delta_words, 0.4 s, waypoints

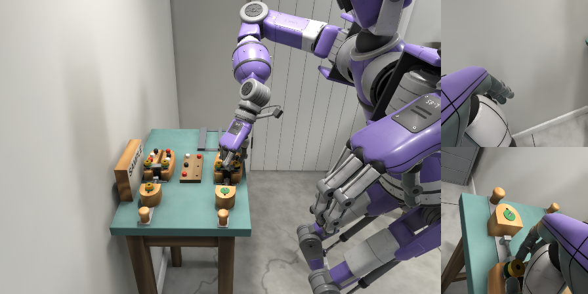R 46 521 739, 1 100 2, -64 2 -77, 13, tips 17 27 106, 17 67 108, 6 44 73, -10 41 64. L 172 241 267, 0 100 0, 99 0 16, 96, tips 15 12 123, 21 -106 124, 4 -106 125, -13 -107 122. Base. Camera 573, 0 52 85, 100 0 0

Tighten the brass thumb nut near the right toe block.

R left 2 up 2 near 3 tipnear 1 ccw 17 open 1t500500500i500499500m500500501r499500501 L down 1 near 1 tipaway 0 B500500500
